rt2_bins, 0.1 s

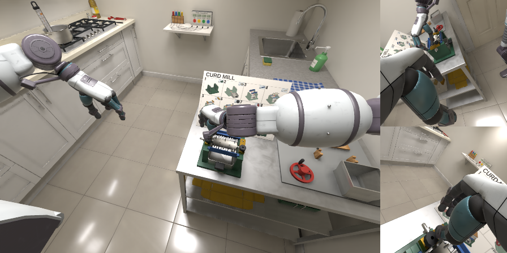R 545 10 1041, 16 8 -98, 88 45 18, 32, tips 22 34 152, 34 86 155, 9 86 154. L 473 386 1132, 1 0 -100, -9 100 0, 50, tips 21 -9 153, 21 -106 155, 9 -54 92. Base. Camera 105 14 1547, 65 11 -75, 16 -99 0

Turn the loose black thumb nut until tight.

0 121 126 128 128 128 130 177 128 128 128 128 128 128 128 128 128 128 128 128 128 128 128 147 128 128 128 128 128 128 128 128 128 128 128 128
